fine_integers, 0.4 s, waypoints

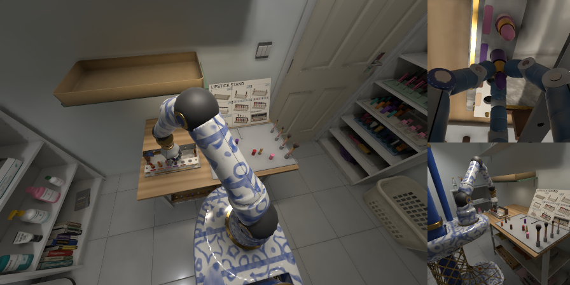R 441 273 78, 5 1 -100, 94 -35 4, 10, tips 0 -13 146, 13 8 146, -11 6 147. Base. Head -11 54. Camera 12 137 771, 58 -12 -80, -20 -98 0
44133,27305,7815,25638,17823,786,1032,0,-1251,14606,1284,759,14596,-1051,590,14653,0,0,0,-1985,9341

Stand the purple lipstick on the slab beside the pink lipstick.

44155,27341,6913,25636,17823,797,0,0,-638,14317,481,329,14196,-229,184,14238,0,5,0,-1970,9341
